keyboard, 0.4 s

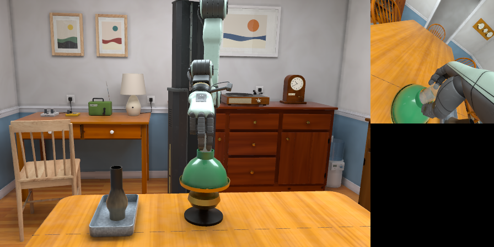R 68 234 941, 0 100 -1, -9 -1 -100, 55, tips 20 17 149, 31 91 150, 8 90 150, -14 52 67. Camera 1246, 0 18 98, 100 -2 0

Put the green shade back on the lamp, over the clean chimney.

> d2 r77 w20 z31 thumb 0 -12 0 index 0 14 0 middle 0 15 0 ring 0 -3 9
